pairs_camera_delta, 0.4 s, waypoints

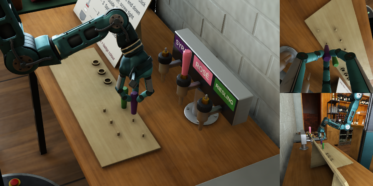R -15 8 1349, -4 75 66, -82 -40 41, 18, tips 0 -16 151, 15 9 151, -15 9 151. Base. Camera 1010, 4 -75 -66

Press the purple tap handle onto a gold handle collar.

position x=+48 y=-134 z=-45 rotation rx=+0.1 ry=-0.4 rz=+0.0 grip=-14 thumb thumb_x=+0 thumb_y=+23 thumb_z=-13 index index_x=-29 index_y=-17 index_z=-22 middle middle_x=+29 middle_y=-18 middle_z=-22 | base forward=+0 left=+0 turn_left=+0.0
